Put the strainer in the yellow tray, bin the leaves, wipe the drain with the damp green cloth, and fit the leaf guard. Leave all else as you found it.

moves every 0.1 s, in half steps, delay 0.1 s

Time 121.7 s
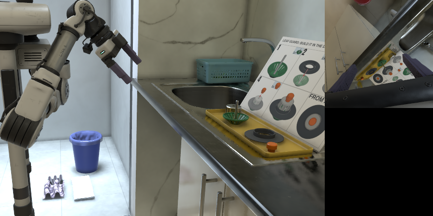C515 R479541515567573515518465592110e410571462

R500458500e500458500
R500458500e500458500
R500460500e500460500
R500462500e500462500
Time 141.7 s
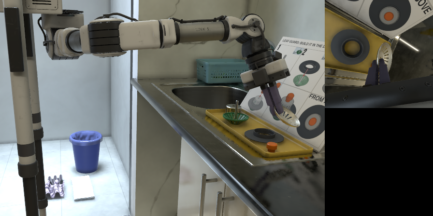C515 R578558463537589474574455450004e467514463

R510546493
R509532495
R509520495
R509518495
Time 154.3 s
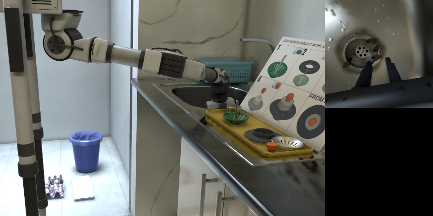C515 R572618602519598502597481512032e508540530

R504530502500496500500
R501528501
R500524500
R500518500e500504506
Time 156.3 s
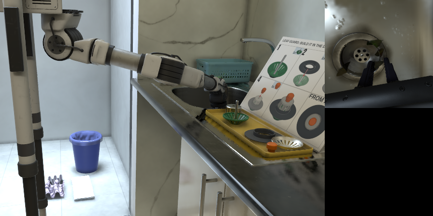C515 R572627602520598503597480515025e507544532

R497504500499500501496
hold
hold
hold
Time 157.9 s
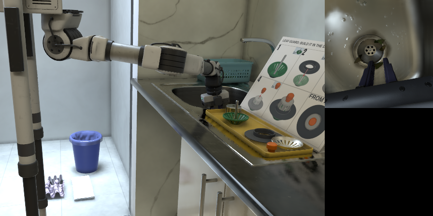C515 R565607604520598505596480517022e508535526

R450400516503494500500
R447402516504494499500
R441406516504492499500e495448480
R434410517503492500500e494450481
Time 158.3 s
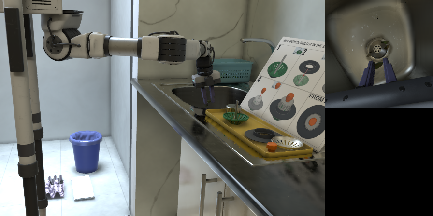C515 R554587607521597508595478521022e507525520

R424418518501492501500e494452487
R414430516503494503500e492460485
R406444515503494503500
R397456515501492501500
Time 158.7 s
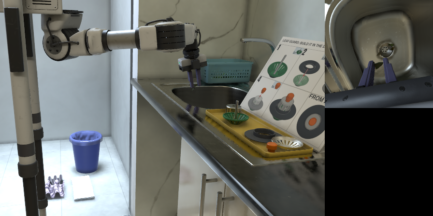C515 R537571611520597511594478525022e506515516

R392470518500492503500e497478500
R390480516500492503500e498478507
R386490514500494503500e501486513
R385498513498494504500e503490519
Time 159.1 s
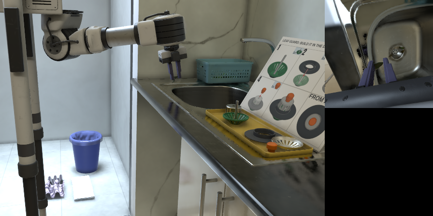C515 R515565614519597513593478531022e505510516

R385500513500494506500e504492526
R386500514500492506500e506490533
R388500513e505488541
R388500513500494503500e506490548
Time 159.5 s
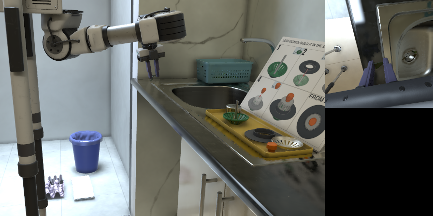C515 R492565617516598513592481535022e506508521

R386500512498492504500e506492557
R386500512498492504500e504488564
R390500513500494503500e502486571
R397500512500494503500e499488574
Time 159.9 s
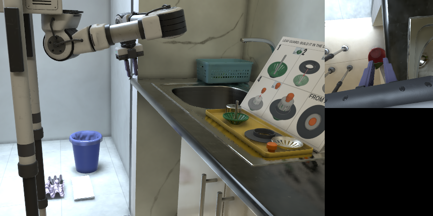C515 R468565619513598513590482539022e507505532

R416500509e499488561
R440500506500496503500
R469500504
hold
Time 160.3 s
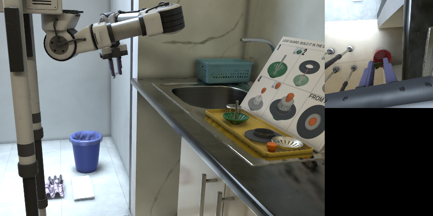C515 R453565621512598513589484542022e506502545

hold
hold
R499498501499492501500
R496496501496484504500
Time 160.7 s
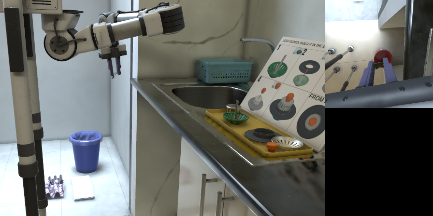C515 R452565621511598513589484542022e506503546

R493492501495476507500
R491492502494470508500
R491492502494466508500
R491490502494464508500
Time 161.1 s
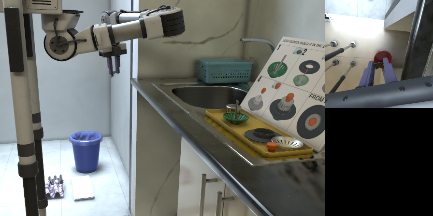C515 R450563621504599511580490559022e507505546

R490490501495464510500
R489492502495464510500e504514502
R490490504498464510500
R490490504498464510500
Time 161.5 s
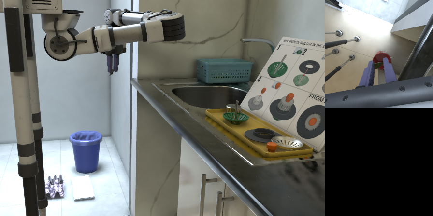C515 R449561622495600508563497578022e508509547

R490490501498464510500
R490490501499464511500
R489490502499464511500
R490490504501464510500
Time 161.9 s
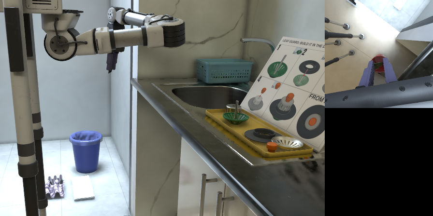C515 R446559622486599505541501591022e508514548

R490492504502464511500
R489490502504464513500e501522504
R490490501504466513500
R491490502504466513500
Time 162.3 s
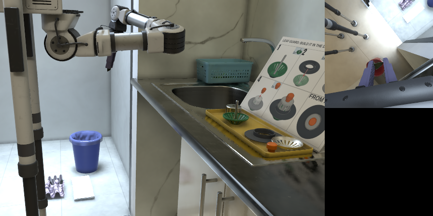C515 R444557623477597502515502599022e509519549

R490490504505466512500
R490490504505466512500
R489490502506466513500
R490490501506468513500
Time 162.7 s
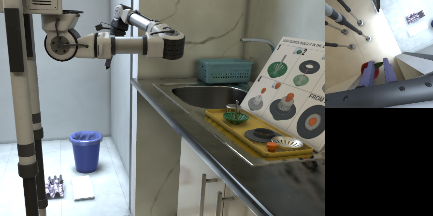C515 R442555623469595498491499600022e509524552

R493492501507476510500e503514506
R496494501504482507500
hold
hold
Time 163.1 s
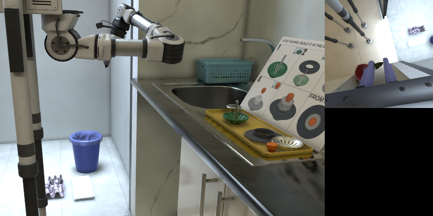C515 R441553623463593496475494597022e508528553

hold
B500500502
B500500508
B500500516
R499500501 B500500526
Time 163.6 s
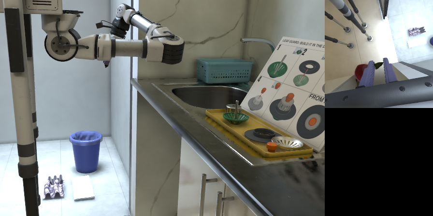C515 R440553624463593496474494596022e508529554

B500500535
B500500543
B500500550
B500500557
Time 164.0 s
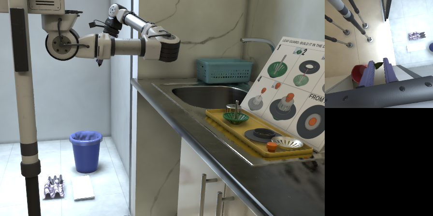C515 R430553631463593492465494594022e504528568

B500500564
B500500570
B500500575
B500500578
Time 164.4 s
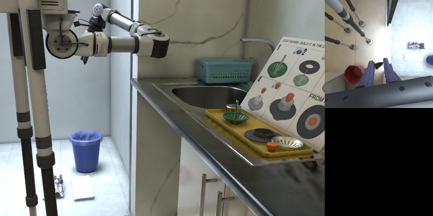C515 R410553642465593486449494586022e494528593

B500500581
B500500583
B500500584
B500500584
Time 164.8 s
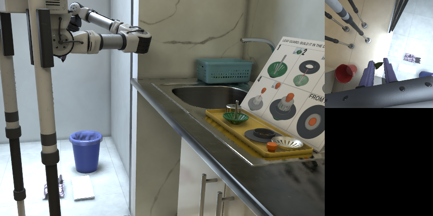C515 R382553650469593478431494572022e475528622

B500500583
B500500581
B500500577
B500500573
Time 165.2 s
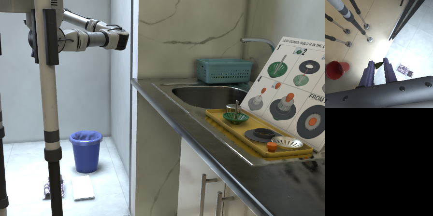C515 R351553651475593472416494553022e448528646

B500500568
B500500563
B500500557
B500500550
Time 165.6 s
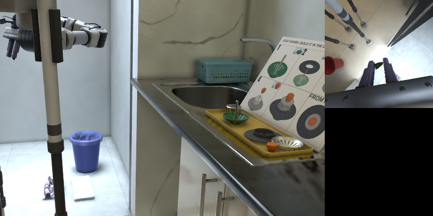C515 R326553647482593467407494536022e422528661

B500500541
B500500533
B500500524
B500500515
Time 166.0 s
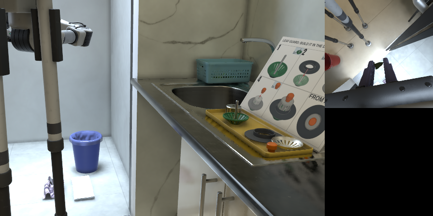C515 R311553641486593465403494524022e404528667

B501500507
B505501502
B512501500
B522501499
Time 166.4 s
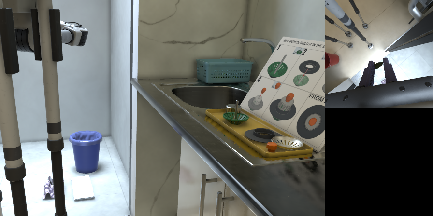C515 R307553640487593465402494521022e400528669

B532501500
B540502500
B548502500
B555503500
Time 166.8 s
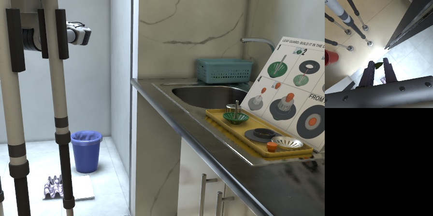C515 R309553652487593465402494521022e402528681

B561503501
B566503501
B569503500
B572504500
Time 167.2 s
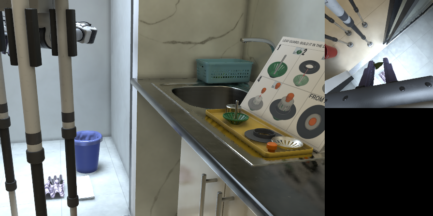C515 R313553676487593465402494521022e406528705

B573504500
B573503500
B572503500
B570503500
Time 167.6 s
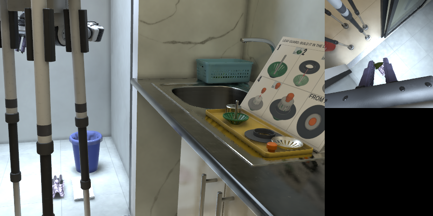C515 R318553706487593465402494521022e411528734

B566504501
B561503501
B555503500
B548502500
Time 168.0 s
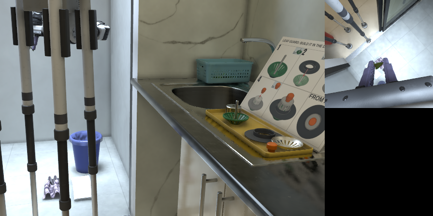C515 R322553733487593465402494521022e415528762

B541502500
B533501500
B524501500
B514501500
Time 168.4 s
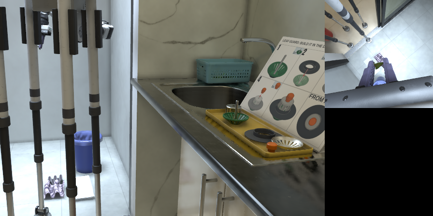C515 R324553751487593465402494521022e418528779

hold
hold
hold
hold
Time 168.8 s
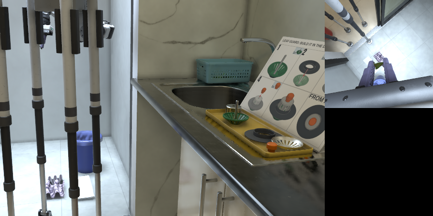C515 R325553754487593465402494521022e418529783

hold
R501516516504508499500
R500536533509516498500
R500556551510524496500
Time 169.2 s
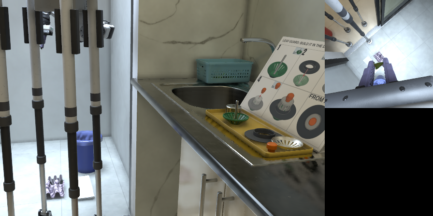C515 R325554755486593466403494522022e418529783

R501568564513530496500e529512490
R501574572516536496500
R502576574517536498500
R502578574516536499500
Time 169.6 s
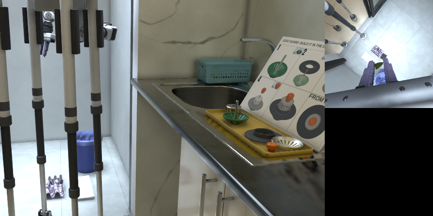C515 R325568767483596477409494541022e423532781

R501578575517536501500
R501576572515538502500e517522490
R502578571515538502500
R507578570514538503500
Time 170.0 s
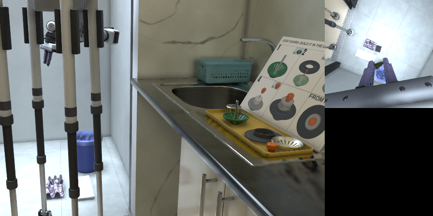C515 R325584783479598492423488563022e427537779

R508580568513538505500
R510582567513538505500
R513584564510538505500e509540486
R514584563510538505500
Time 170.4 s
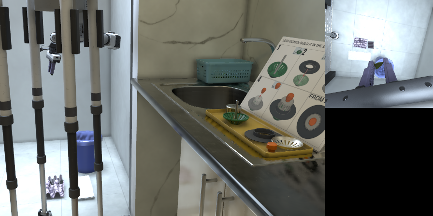C515 R327600797477597507443481580022e429545776

R517586560510538508500
R520588558510538508500
R521588556510538508500
R524590554507538507500e501552475
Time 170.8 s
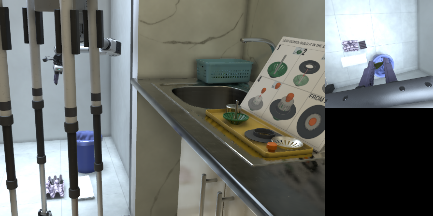C515 R331618810476595519467473591022e431555772

R527592551505538509500e500554473
R530592551507538510500e497558470
R533594548507538510500e494562467
R536596546505538509500e490560466
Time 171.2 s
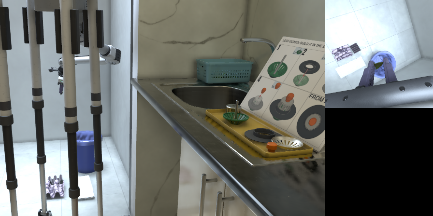C515 R336637821477593530494468595022e431567767

R539598543505540509500e485558465
R541598542504540510500
R543598539504538510500
R545600538504538510500
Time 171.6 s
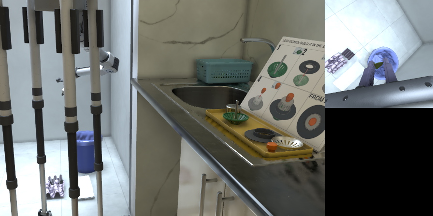C515 R344657830481590538522466591022e428578760

R543600539504538510500
R545600540505538512500
R546600539505538512500e451540482
R545598538506538513500e442532490
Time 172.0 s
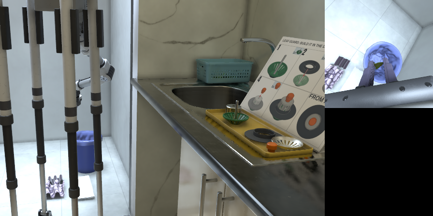C515 R354678838486588545548467581022e420589753

R541592536506534513500
R534574529504528510500
R526552520504520507500
R514526512503512503500
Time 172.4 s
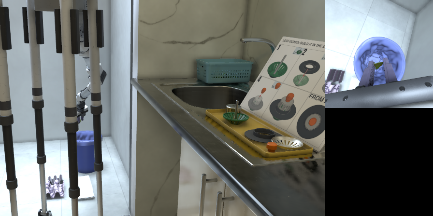C515 R362697845490586551568469566022e408594753

hold
hold
hold
R500500500500500500514
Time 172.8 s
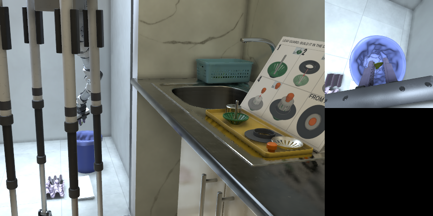C515 R364700846491585552572469562022e404595753

hold
hold
hold
hold
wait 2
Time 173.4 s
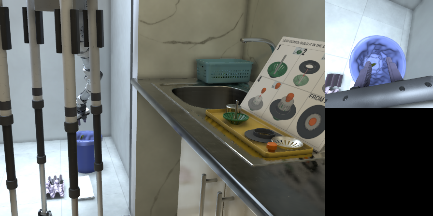C515 R364700846491585552572469562036e404595753

hold
hold
hold
hold
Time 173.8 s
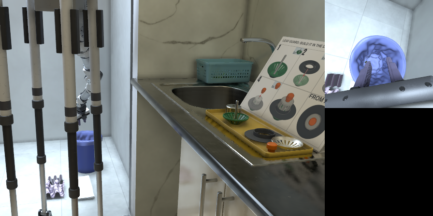C515 R364700846491585552572469562036e404595753

hold
Re505490512
Re509482522
R501500499e507476526
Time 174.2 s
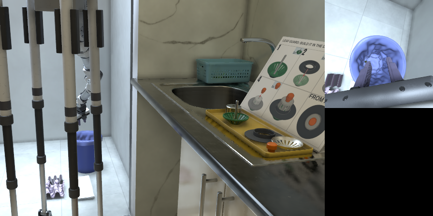C515 R364700846491585552572469562036e404594754

R500502497499500501500e503474527
Re500474527
Re497474527
R501500499e496476522
